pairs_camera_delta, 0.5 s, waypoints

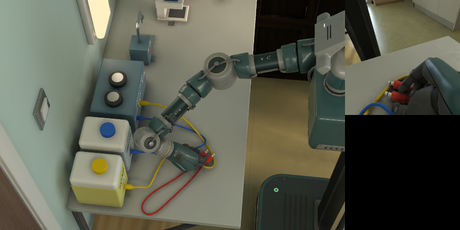R 94 134 1937, 50 2 87, 69 60 -41, 8, tips 15 30 124, 15 63 125, 6 44 74, -10 40 66, -21 39 59. Base. Camera 1736, -4 -53 -85

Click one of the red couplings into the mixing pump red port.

position x=-1 y=+2 z=+6 rotation rx=-0.2 ry=-0.2 rz=+0.1 grip=+1 thumb thumb_x=+0 thumb_y=-1 thumb_z=+0 index index_x=+0 index_y=+1 index_z=+0 middle middle_x=+0 middle_y=+0 middle_z=+0 ring ring_x=-1 ring_y=+0 ring_z=+0 little little_x=+0 little_y=+0 little_z=-1 | base forward=+0 left=+0 turn_left=+0.0
